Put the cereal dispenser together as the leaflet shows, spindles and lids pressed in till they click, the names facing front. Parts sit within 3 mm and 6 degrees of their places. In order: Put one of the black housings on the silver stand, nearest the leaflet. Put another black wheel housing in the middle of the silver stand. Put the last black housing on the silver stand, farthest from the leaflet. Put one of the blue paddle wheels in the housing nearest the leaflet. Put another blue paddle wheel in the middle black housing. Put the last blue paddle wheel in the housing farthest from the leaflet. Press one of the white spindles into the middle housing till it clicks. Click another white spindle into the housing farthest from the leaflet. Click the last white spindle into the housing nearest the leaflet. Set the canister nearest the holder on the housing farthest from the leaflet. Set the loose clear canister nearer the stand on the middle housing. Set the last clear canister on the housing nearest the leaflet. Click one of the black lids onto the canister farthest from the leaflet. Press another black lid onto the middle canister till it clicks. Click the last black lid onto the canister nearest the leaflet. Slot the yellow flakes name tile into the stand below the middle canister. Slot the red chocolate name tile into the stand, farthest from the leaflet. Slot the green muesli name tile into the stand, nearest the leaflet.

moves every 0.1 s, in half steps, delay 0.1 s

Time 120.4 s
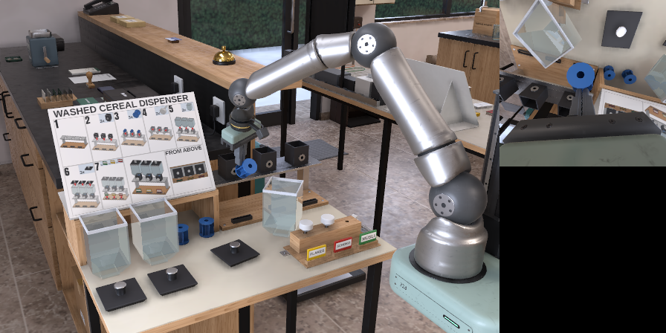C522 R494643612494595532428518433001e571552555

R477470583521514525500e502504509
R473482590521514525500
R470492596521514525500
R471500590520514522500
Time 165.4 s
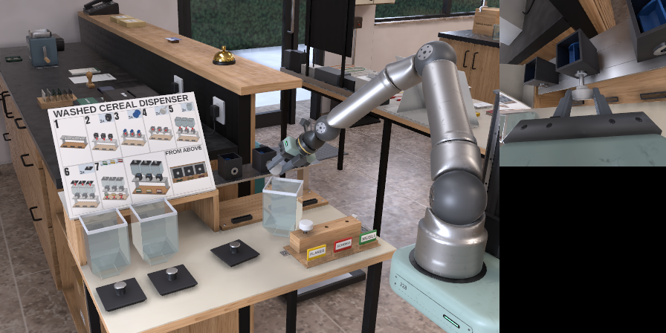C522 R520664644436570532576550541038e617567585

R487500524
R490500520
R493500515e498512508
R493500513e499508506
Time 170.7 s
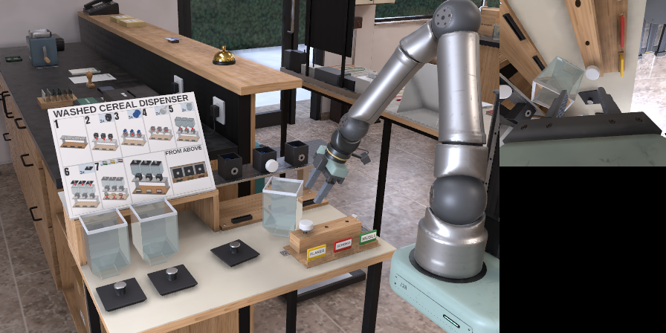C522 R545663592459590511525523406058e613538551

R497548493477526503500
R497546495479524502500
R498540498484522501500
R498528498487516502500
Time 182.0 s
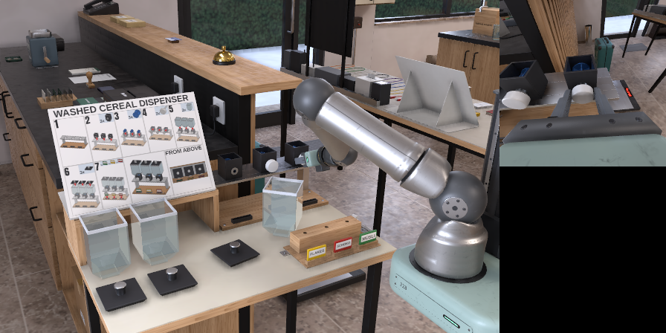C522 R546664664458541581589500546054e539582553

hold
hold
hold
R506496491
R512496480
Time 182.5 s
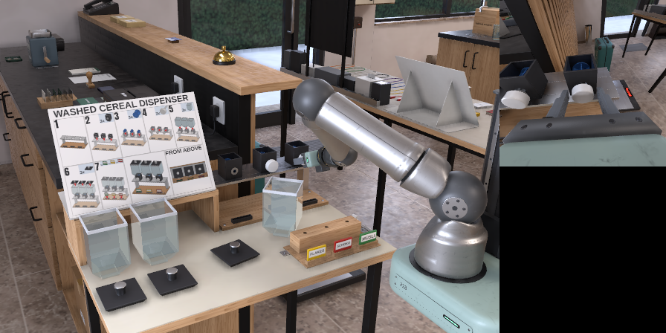C522 R546664664458541581589500546054e539583553

R519496467498498498500e508478491
R527500459495496495500e512472490
R537508450489492492500
R541518447484488487500
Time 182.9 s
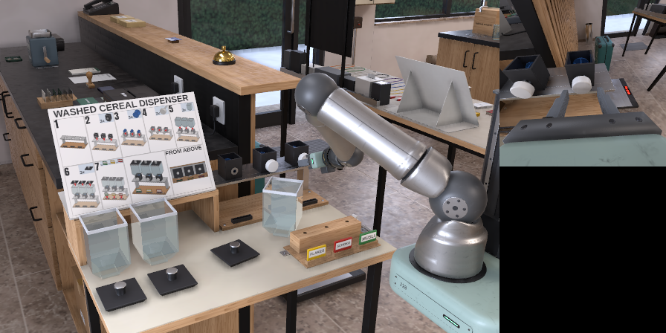C522 R550663657458543580588499547054e540579551

R547526450479484481500
R549534453476482479466
R550536453474482476500
R551536451474482476500
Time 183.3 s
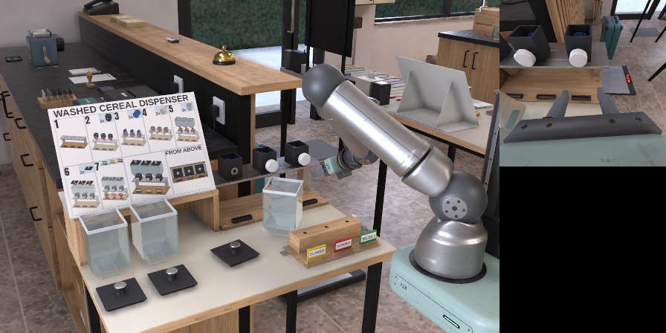C522 R560668646456559567582496557042e544574552

R551534451474482476500
R552534454474482476500
R553534452476482479500
R553536452476482479500
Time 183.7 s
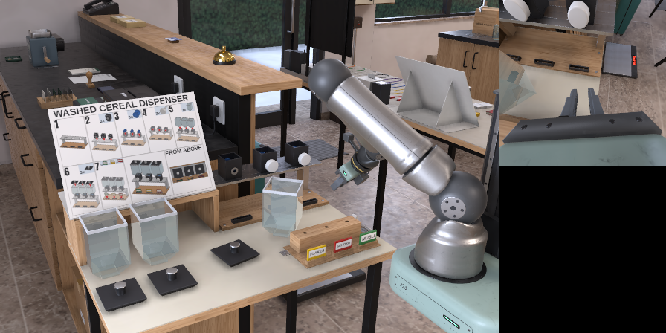C522 R571676635460578548572494569020e548572556

R551534451474482476500
R551532451474484476500
R550530455478484479500
R543526462481486482500
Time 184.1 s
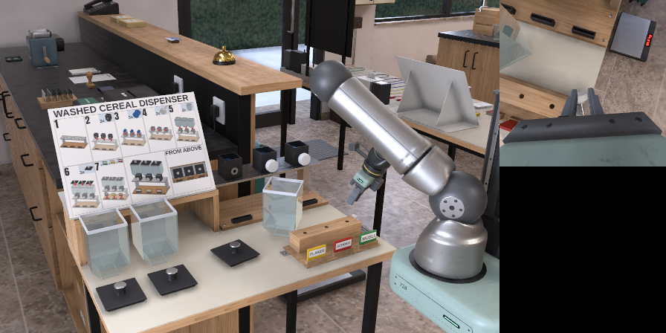C522 R582683624470591528562497578020e549574559

R530518472484490487500
R520512482489494492500e491516506
R510506492495496495500
hold
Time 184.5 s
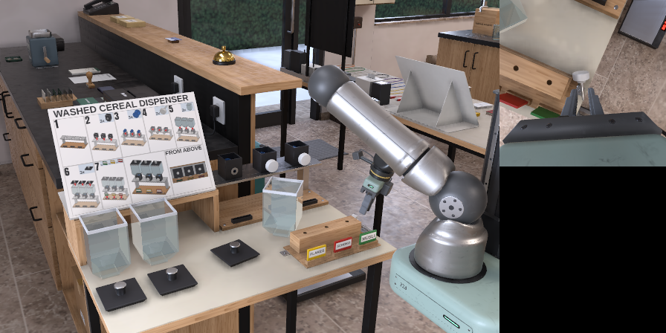C522 R590688617477596515555500583020e548577561

hold
hold
hold
R498508502
R496520501
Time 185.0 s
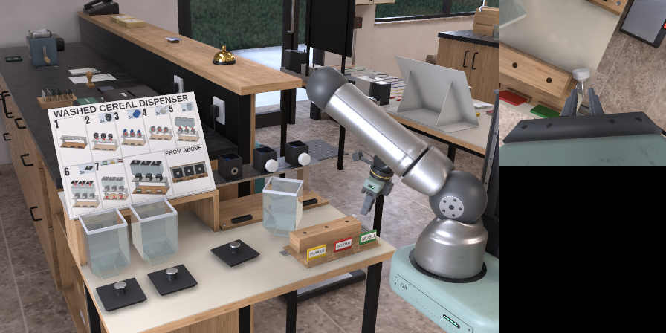C522 R590688617478597514554500584020e547578561

R493534503500502500500
R493542505
R491542504
R491536504
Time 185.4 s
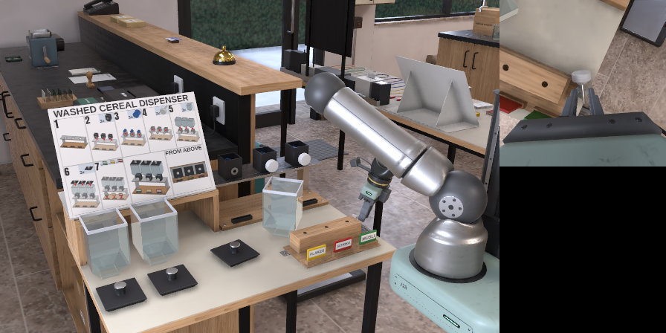C522 R589695618478597514555500583020e546582564

R495524503
R498514502
hold
hold
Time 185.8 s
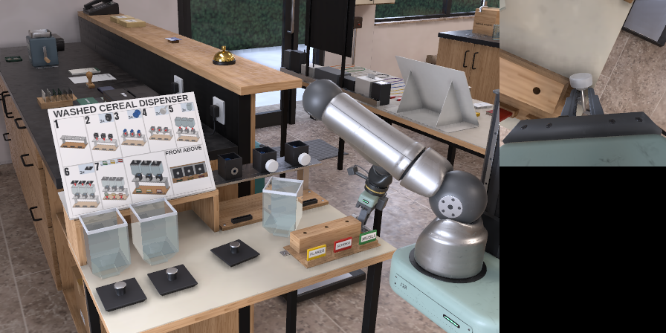C522 R587701618478597514555500584020e546586566

R500500500500500500480
hold
hold
hold
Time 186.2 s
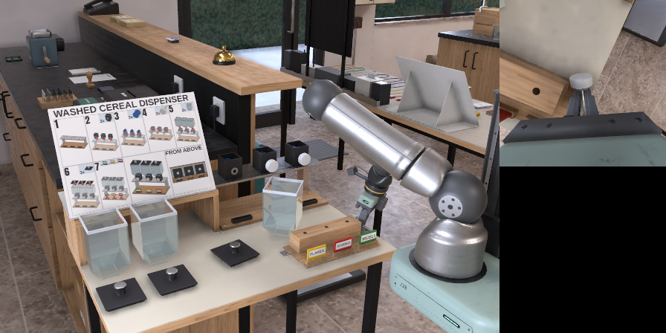C522 R587701619478597514555500584008e546586566

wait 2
R500492500
R500482502
R499470504
R499458506500502500500
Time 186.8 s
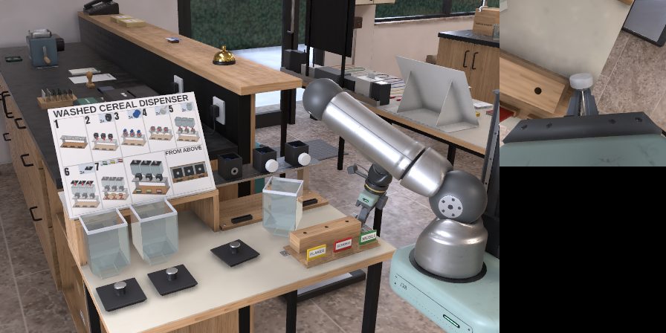C522 R587699619478597514555500583008e546585565

R495450505498506500500e499472475
R491446504496512499500e494472468
R483446505494520499500
R477448503492528498500
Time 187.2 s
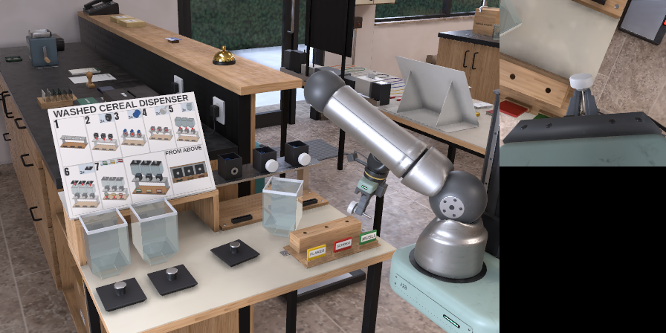C522 R586688620479597514559501581008e546579560

R473450503491532496500
R471452500489534496500
R471452500488534498500
R471452502490534498500e481498463
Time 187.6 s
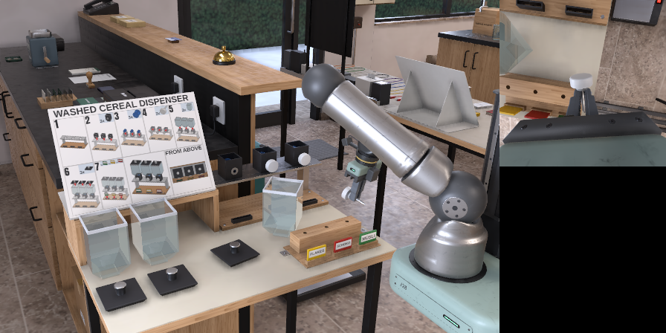C522 R581677620485598511576505564008e543574551

R471450502491534496500
R469452500491534496500
R471456500490536498500
R469462500488536498500
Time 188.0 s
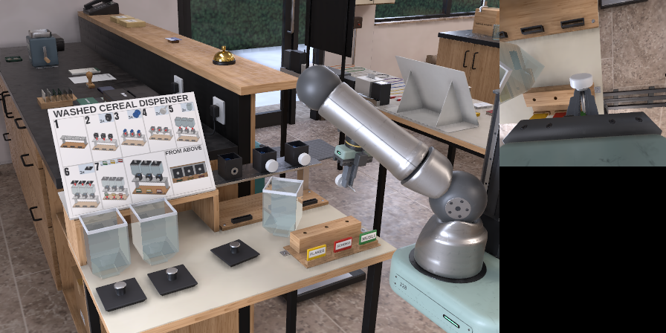C522 R574666620489599507590507542008e539573543

R469472500488534498500
R469480500490534498500
R471486500491536496500
R469490500489536496500e484524499
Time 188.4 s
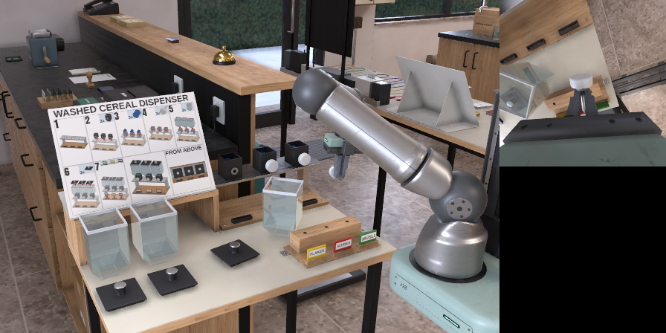C522 R568660620492600502598507516008e537575540

R469492500488534498500e485524501
R469492500490534498500
R471492500490534498500
R469492500490534498500
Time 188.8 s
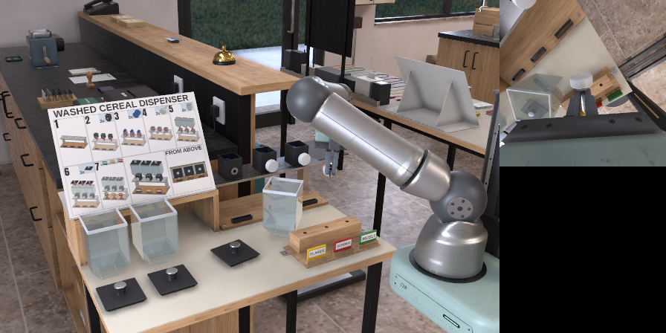C522 R561658620495600495599505489008e534580540

R469490502490534498500
R469490500490534498500
R469492500488536498500
R469492500488536498500
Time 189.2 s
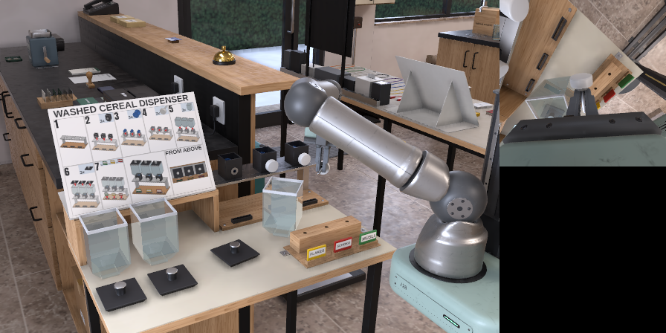C522 R554656620495599489593501463008e533582541

R467492501490534498500e494518509
R467490499491534496500
R469492500489534496500
R469492500488534498500
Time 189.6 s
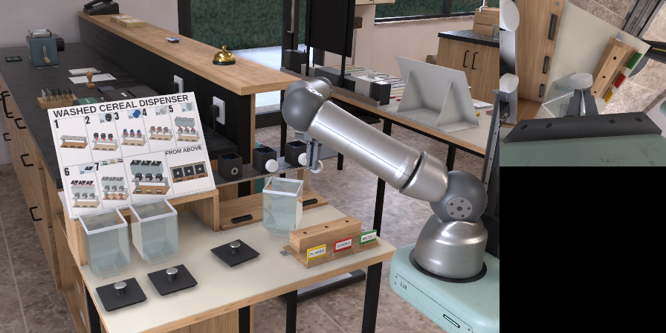C522 R547654621493598483580495440008e532586543

R467492499490534498500
R467490499490534498500
R469490500490534498500
R469492502490534498500
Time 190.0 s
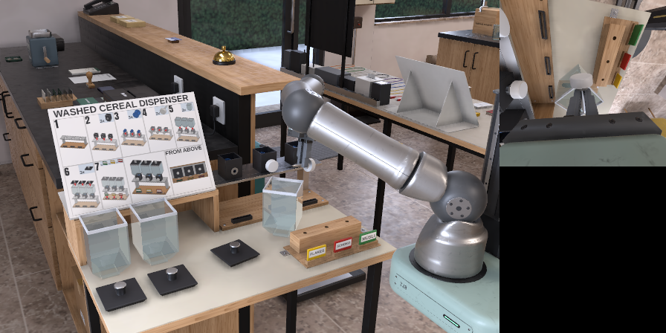C522 R540652621490597477561488422008e532587545

R467490501490534498500e506496509
R467490501488536498500e512486511
R469490500488536498500e512486511
R467490499491534496500e513484509
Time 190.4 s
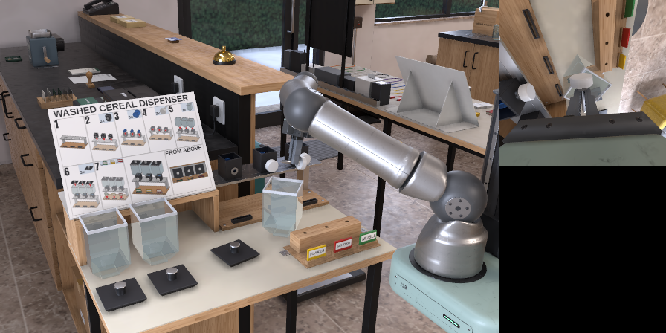C522 R533650621485595472538480410008e534586547

R467490501491534496500e513482507
R469490502490534498500e511488508
R467490501490534498500
R465490501490534498500
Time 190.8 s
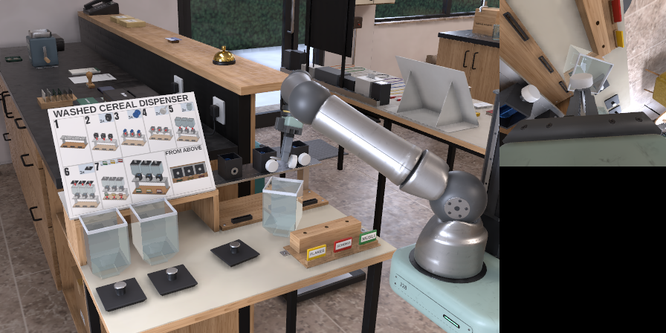C522 R526648621480593470513472405008e536583549

R467492501488536498500
R469494502488536498500e507494506
R469498502490534498500e509486506
R467502503490534498500e505492503
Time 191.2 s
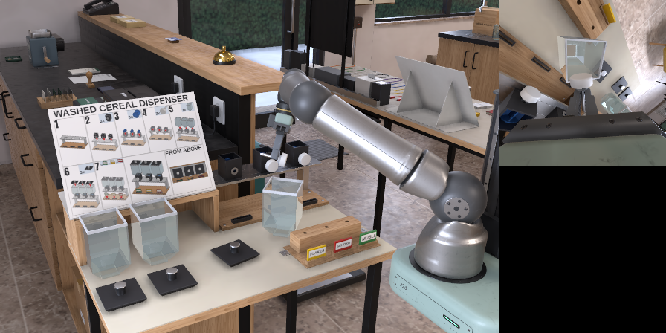C522 R519646621474591468486464408008e537583550

R467512503491534496500
R467522501491534496500
R467528501490534498500
R467532503490536498500
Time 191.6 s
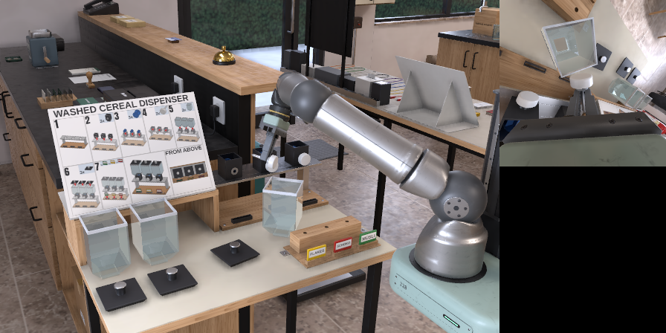C522 R511648622468590469462458417008e537583551

R467530503490536498500
R469530502490534498500
R469532504488534498500
R469532504490534498500
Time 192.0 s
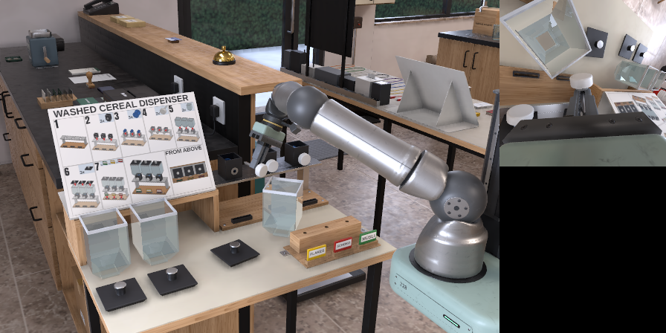C522 R504655623461588472441453434008e535587551

R471528504491530496500
R475524503493526496500
R481518502494520499500
R488510500496514499500
